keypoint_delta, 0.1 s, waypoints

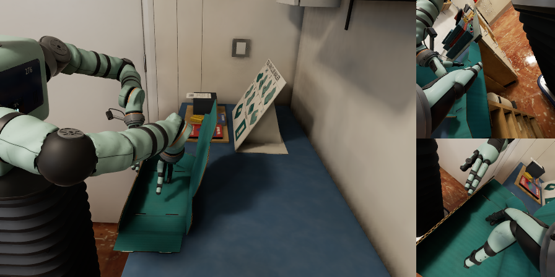R -118 494 743, -19 95 -23, 2 24 97, 81, tips 13 -10 103, 18 88 105, -1 89 104. L -223 493 881, 0 100 1, -29 -1 96, 24, tips 47 -87 63, 22 -120 82, 11 -126 88. Base. Camera 1382, 1 42 91, 100 -2 0

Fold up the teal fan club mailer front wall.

R498515516496475476495501457t500500500i500501500m506504503 L533498493490495523494503515t500500500i500500500m489495494 B500500500
